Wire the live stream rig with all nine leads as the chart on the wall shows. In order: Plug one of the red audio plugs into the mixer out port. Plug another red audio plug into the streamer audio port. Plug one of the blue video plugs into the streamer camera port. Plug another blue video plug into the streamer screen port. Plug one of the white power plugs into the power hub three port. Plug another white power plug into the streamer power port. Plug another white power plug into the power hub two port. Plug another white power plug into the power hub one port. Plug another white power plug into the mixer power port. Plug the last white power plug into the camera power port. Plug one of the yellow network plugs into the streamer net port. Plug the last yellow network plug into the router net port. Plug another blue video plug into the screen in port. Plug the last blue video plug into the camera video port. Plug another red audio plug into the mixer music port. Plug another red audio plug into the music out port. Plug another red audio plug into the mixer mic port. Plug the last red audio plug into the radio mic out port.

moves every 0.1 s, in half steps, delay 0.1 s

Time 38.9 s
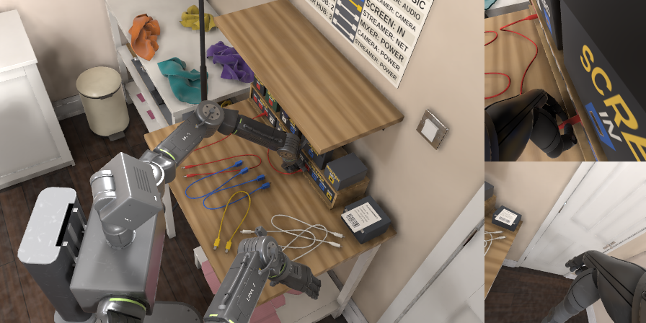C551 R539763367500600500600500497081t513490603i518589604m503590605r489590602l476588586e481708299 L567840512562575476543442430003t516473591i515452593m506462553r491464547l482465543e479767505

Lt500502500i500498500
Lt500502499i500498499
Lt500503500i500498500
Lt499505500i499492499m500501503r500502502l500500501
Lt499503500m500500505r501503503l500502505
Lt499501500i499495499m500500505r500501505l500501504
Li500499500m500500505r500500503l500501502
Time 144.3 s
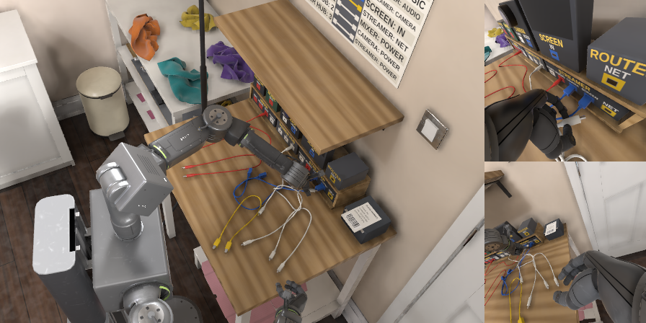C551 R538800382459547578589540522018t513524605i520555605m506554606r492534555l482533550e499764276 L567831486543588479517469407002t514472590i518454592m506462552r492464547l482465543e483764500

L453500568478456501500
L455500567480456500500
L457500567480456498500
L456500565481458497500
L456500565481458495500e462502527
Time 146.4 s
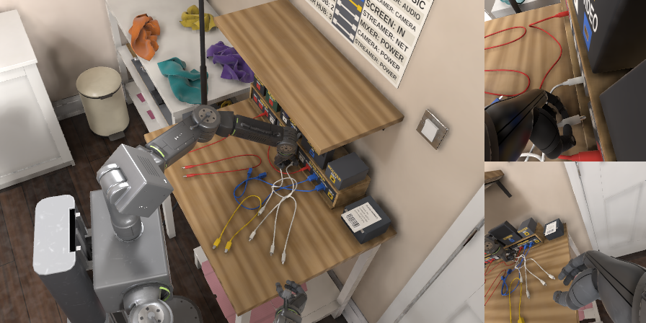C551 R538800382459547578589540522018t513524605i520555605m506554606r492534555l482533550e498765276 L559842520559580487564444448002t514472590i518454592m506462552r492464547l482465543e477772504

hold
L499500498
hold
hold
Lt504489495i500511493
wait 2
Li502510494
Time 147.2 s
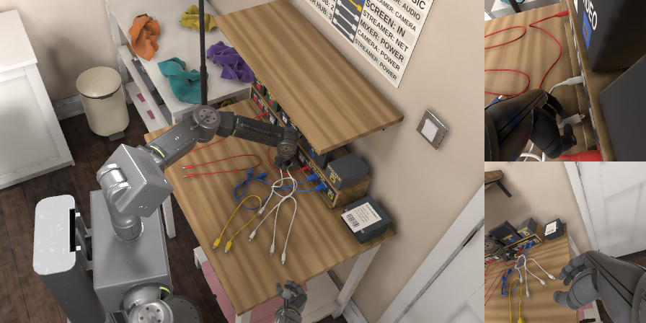C551 R538800382459547578589540522018t513524605i520555605m506554606r492534555l482533550e499765276 L559842519559580487564444448002t516472590i516454591m506462552r492464547l482465543e477772504

L497498499
L497496499501506497500t501487493i503511493
L497494503504516494500t501486493i503512492
L498492505504528489500t500486493
L499492507505534487500
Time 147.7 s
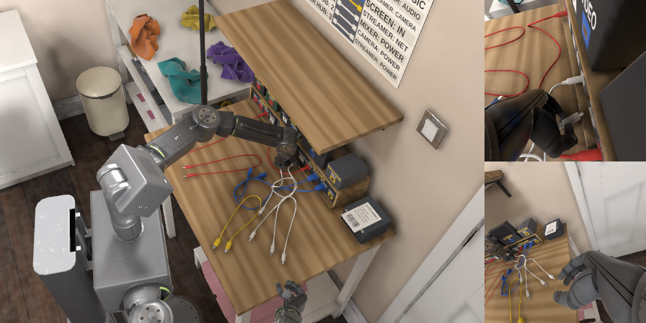C551 R538800382459547578589540522018t513524605i520555605m506554606r492534555l482533550e499765276 L559842520560579485561444444002t517472590i516454591m506462552r492464547l482465543e475771506

L498492505506532489500
L498494505
L499496503502512495500
L498498501
hold
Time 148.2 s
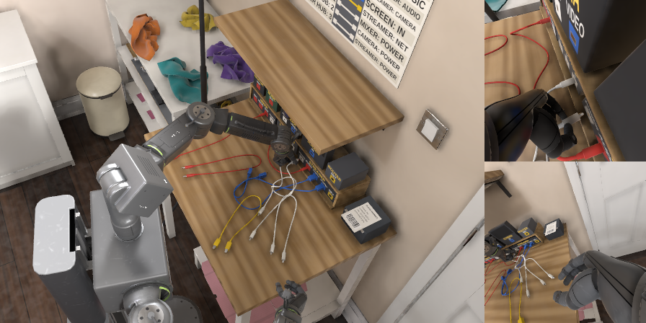C551 R538800382459547578589540522018t513524605i520555605m506554606r492534555l482533550e499765276 L559841520561576478548442434002t516472590i516453591m506462552r492464547l482465543e471771508

hold
L497498499500500500500
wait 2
L500498500502506495500t500487494i503513492
L500498500506514489500
L501498502509518485500e482494510
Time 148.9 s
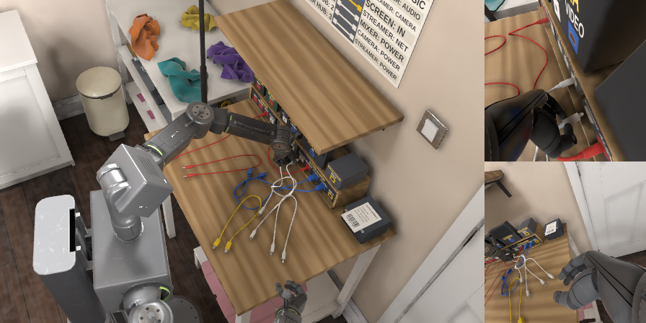C551 R538800382459547578589540522018t513524605i520555605m506554606r492534555l482533550e499765276 L559841520562575477546442433002t516472590i516454592m506462552r492464547l482465543e470771508

L501498502509520485500
L502498504506514489500
L503500501
L503500503
L504498505
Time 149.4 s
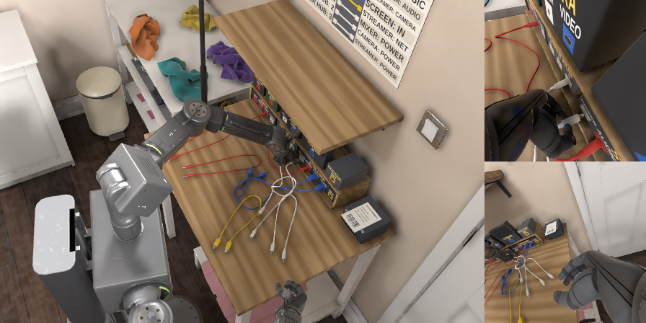C551 R538800382459547578589540522018t513524605i520555605m506554606r492534555l482533550e499765276 L560841521565571474534442426002t515472590i516453592m506462552r492464547l482465543e468771510

L506498504
L505498502
hold
hold
hold
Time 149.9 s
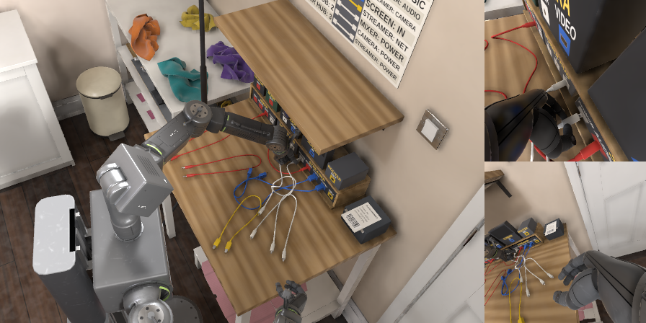C551 R538800382459547578589540522018t513524605i520555605m506554606r492534555l482533550e499765276 L561841522565571474534442426002t515472590i515453592m506462552r492464547l482465543e469771509

hold
hold
Lt500487494i503513491
hold
Lt500487493i503514490
Lt502479487i505520484m500500501
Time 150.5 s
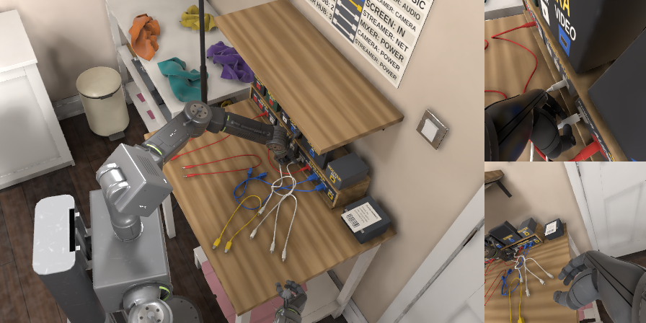C551 R538800382459547578589540522018t513524605i520555605m506554606r492534555l482533550e499765276 L561841522565571474534442426002t514472590i516453592m506462552r492464547l482465543e469771509

L504496498t503476484i505522481
L506496498i506523480
L508496499
L511494500m500500499
L513494501
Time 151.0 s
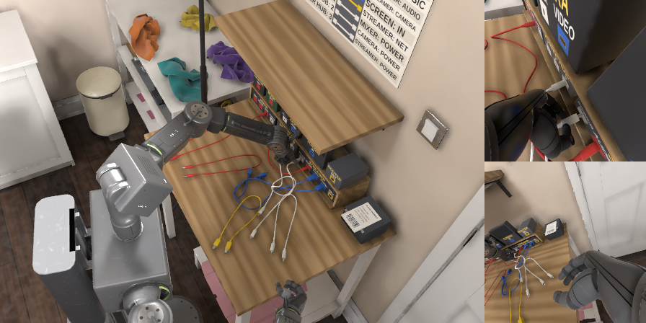C551 R538800382459547578589540522018t513524605i520555605m506554606r492534555l482533550e499765276 L561841522565571474535442427000t513470589i515453591m506462553r492464547l482465543e470772509

L514494503
L517494504501502497500
L517494504
L519494503
L519494503
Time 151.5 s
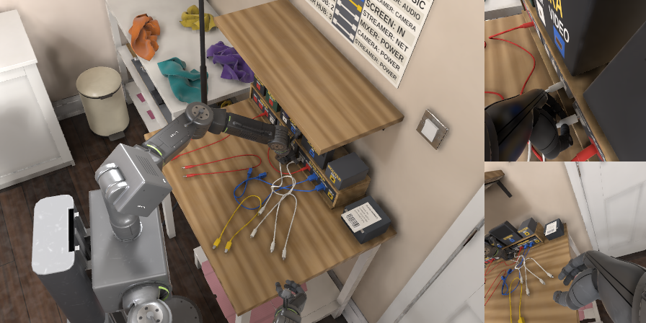C551 R538800382459547578589540522018t513524605i520555605m506554606r492534555l482533550e499765276 L562841523565571474534442426000t510469589i515453591m506462552r492464547l482465543e471772508

Lt508478485i506524481
hold
hold
hold
L508494494
L504492489
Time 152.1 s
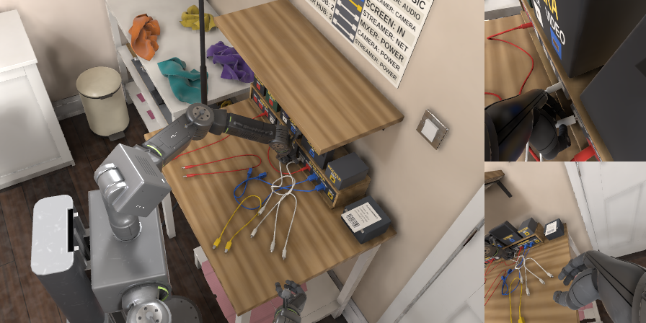C551 R538800382459547578589540522018t513524605i520555605m506554606r492534555l482533550e499765276 L563841523565571474534442426000t509469588i515452592m506462552r492464547l482465543e472772507

L503490488
L505490487
L509490490
L513490494
hold
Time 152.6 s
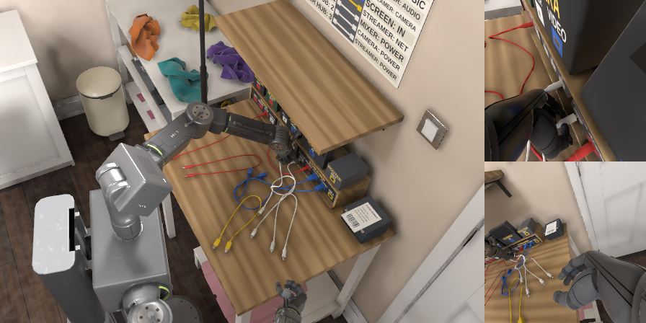C551 R538800382459547578589540522018t513524605i520555605m506554606r492534555l482533550e499765276 L563840522565571474534442426000t512469588i515451592m506462552r492464547l482465543e471772508

L513492501
L513494501
L513496501
hold
hold
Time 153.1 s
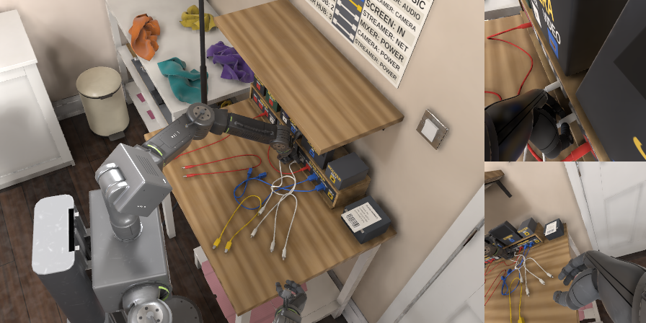C551 R538800382459547578589540522018t513524605i520555605m506554606r492534555l482533550e499765276 L564840522565571474534441426000t512469588i515451592m506462552r492464547l482465543e472772507

Lt505479486i506525479
L507494497
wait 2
L505494496t503483490i505523483
L501494493t502487494i504519487r500499499
L499494494t502490496i504516490
L499494492t502492498i503514492
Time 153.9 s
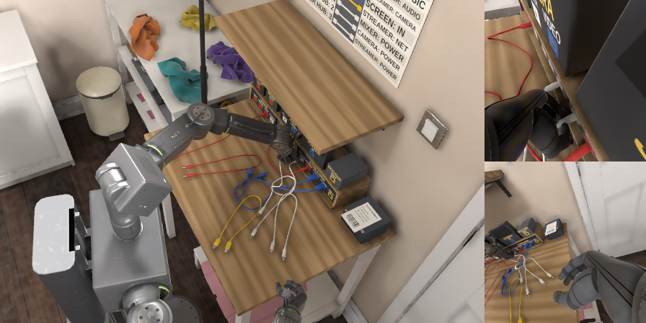C551 R538800382459547578589540522018t513524605i520555605m506554606r492534555l482533550e499765276 L564840522565571474534441426000t512469589i515451592m506462552r492463547l482465543e472772507

Lt501493498i503513493
L499494492t500494498i502512494
L499496492i502511494
Lt500495498i501510494
Li499509494
